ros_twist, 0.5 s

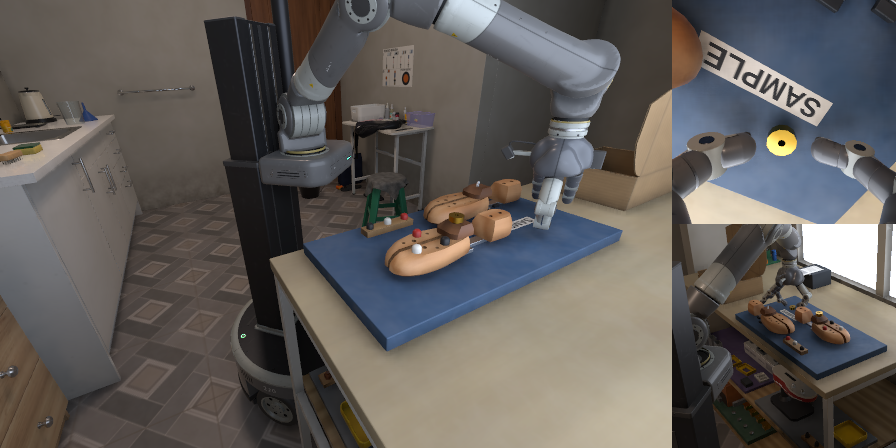R 678 -145 40, 0 0 -100, 28 96 0, 45, tips 0 -35 158, 30 124 157, 0 33 160, -30 125 157. Base. Camera 497 -854 343, -34 83 -43, 93 36 -5

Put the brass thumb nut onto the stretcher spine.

twist: {linear: {x: 0.000, y: -0.001, z: -0.017}, angular: {x: 0.00, y: 0.00, z: 0.00}}
gripper: {position: 0.037}
thumb: {thumb_x: 0.000, thumb_y: 0.008, thumb_z: -0.002}
index: {index_x: 0.000, index_y: 0.000, index_z: 0.000}
middle: {middle_x: 0.000, middle_y: -0.003, middle_z: 0.001}
ring: {ring_x: 0.000, ring_y: 0.000, ring_z: 0.000}
cmd_vel: {linear: {x: 0.000, y: 0.000}, angular: {z: 0.000}}
